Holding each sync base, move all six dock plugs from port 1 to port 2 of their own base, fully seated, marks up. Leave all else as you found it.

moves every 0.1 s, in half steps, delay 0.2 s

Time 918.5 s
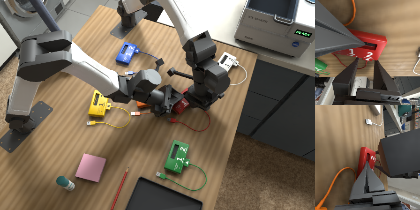C561 R529695368584554498553417486000 L540697362520595477576499565042

R473432502496482506500 L511408517495480498500
R471422503491460510500 L513400536497460499500
R455432501487440516500 L488414555502444504500
R435446499487426521500 L460436571507430506500
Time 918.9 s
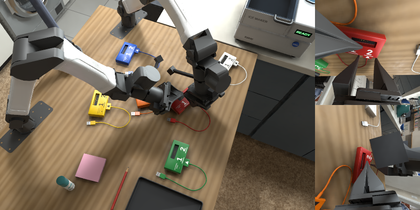C561 R527689368584554499553416487000 L540694362520595478574500567042

R403464496490418523500 L430454567507422506500
R367486503495412524500 L405472563506418504500
R344498510500406522500 L382484559508414503500
R332506512506404515500 L364488547508414499500
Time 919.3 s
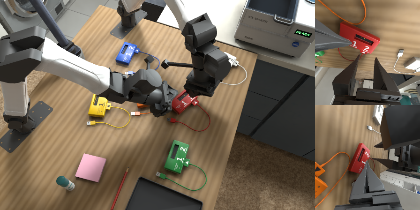C561 R521683364577561517561421507000 L536687370523596484554501584042

R325528511516406513500 L362488533506412493500
R333542510525408509500 L371490518504410488500
R368530511529416497500 L398500499504412483500
R409508511532426483500 L423512482503418481500
